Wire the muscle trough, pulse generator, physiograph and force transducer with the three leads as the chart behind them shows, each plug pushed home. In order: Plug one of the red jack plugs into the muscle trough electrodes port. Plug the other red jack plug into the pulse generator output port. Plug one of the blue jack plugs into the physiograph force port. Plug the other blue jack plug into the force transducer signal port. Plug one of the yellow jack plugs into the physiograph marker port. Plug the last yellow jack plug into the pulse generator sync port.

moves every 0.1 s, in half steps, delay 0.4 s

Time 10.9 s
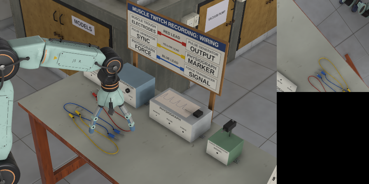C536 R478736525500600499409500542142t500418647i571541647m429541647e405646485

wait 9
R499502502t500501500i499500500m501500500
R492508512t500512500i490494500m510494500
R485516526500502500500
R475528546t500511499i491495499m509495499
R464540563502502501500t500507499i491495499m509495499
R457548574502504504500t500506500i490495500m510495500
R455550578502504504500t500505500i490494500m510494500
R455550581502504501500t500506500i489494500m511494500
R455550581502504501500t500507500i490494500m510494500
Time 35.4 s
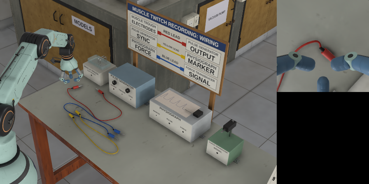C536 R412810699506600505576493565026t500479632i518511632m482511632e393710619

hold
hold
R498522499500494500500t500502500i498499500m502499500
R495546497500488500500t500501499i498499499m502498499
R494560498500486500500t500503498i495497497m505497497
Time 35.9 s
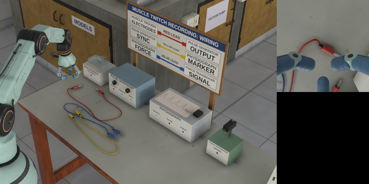C536 R411806699508600505584491554026t500479632i518511632m482511632e392707618

R494564498500486500500t500501500i499499500m501499500
R497562498500490500500t500502500i497498499m503498499
R500552500t500499501i500500501m500500501
R500538500t500499501i501501501m499501501
R498524499t500499501
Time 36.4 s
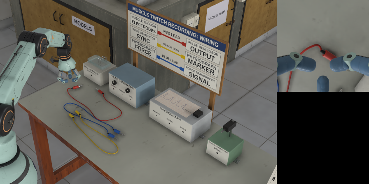C536 R411814699507600505580491560022t500481632i516509632m484509632e392711620

R500512500
hold
hold
hold
R502502504t500505501i496498501m504498501
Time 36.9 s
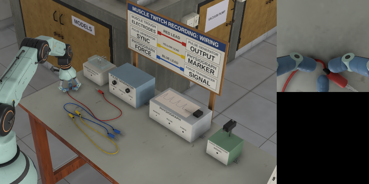C536 R410827699507600505577491563021t500481632i516509632m484509632e393720622

R506502506
R504504505i496497500m504497500
Rt500504500i495497499m505497499
Rt500504500i495497499m505497499
Ri495497500m504497500
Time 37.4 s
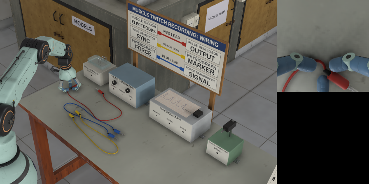C536 R410827699507600505577491563018t500483632i515509633m485509633e393720622

R502502501t500504500i496498500m504497500
Rt500504500i496498500m504498500
Ri495497499m504498500
Rt500499500i495497499m505498500
Rt500498500i494497499m505497500
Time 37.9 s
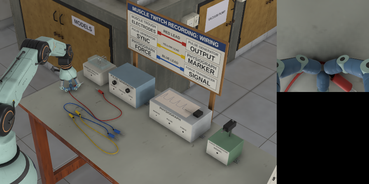C536 R411827700507600505577491563004t500489632i508505633m492505633e393721622

Ri498499499m506497499
Rt500502499i497499497m503499497
Rt500505498i494497495m506498495
R499494497t500506497i491496494m508497493
R499480497t500506497i490495494m509496493
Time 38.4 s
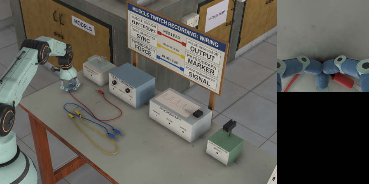C536 R411827700507600506577491563000t500489633i507503634m494502634e393721622

R500458500t500505497i491496494
R500444500
R500444500
R500456500
R500474500
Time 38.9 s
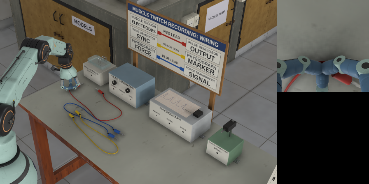C536 R411824699507600505577491563000t500491632i506502633m495502633e393717621

hold
Rt500502499i496499497m504499497
Rt500501499
R500498500i497499497m503499497
R500484500t500498499i500500498m500500497
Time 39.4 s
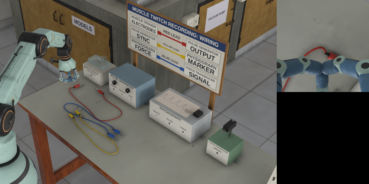C536 R411813700507600505577491563000t500491632i506502633m495502633e392711620

R500468500t500494500i507504499m493504499
R500464500t500490501i511506500m489507500
R500472500t500492501
R500484500i506504501
Rm497502500
hold
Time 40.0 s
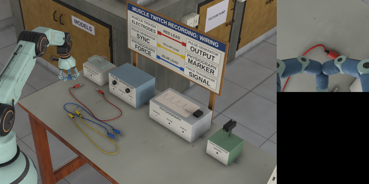C536 R411809700507600505577491563002t500489632i508504632m493503632e392709619

Rm500500499
R500504500m501500500
R502524504500502500500
R504546505500506500500
R505562508500508500500
R505568508500508500500
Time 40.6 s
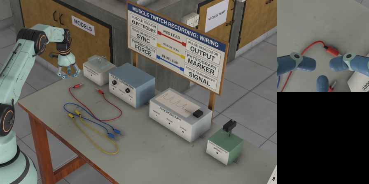C536 R411805700507600505577491563023t500481633i517509633m483509633e392706618

R504564505
R502554504502502501500
R501538503
R500526500
hold
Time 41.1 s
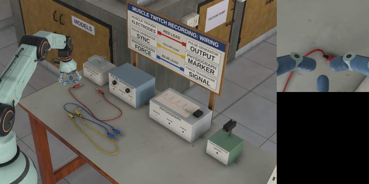C536 R412820701507600504581492559022t500481633i517509633m484509633e393720622

R500504500
hold
hold
R504504500t500503501i495498500m505497500
R508504503
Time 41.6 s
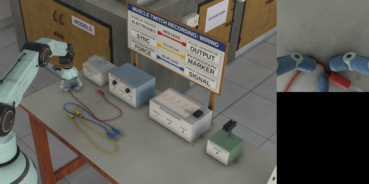C536 R412827701507600505581492558022t500482632i517509633m484509633e393724622

Rt500499501i495498500
Ri495497500m505497500
Ri496497500m505497500
Ri495497500
Ri495497499m501500499
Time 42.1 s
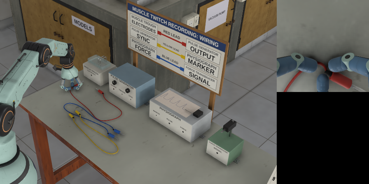C536 R412827701506600505581492558016t500483632i514508633m487508633e393725623

Rt500500501i498499499m502499499
Rt500502500i496498496m505497496
Rt500503500i495497496m507497496
hold
R502502501
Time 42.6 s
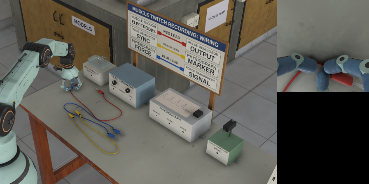C536 R413827702506600505581492558009t500482631i509505633m491505633e394725623

hold
Rt500502499
R500492500
R500480500
R500458500t500502500i494498496m505499497
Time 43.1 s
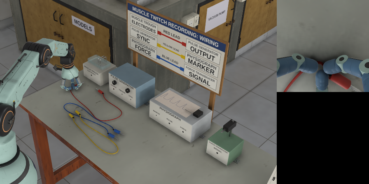C536 R413827702506600505581492558007t500484631i509504633m492503632e394725623

R500444500i494498497m505499498
R500444500t500500501i495499498
R500458500
R500476500
R500490500t500501500i494499497
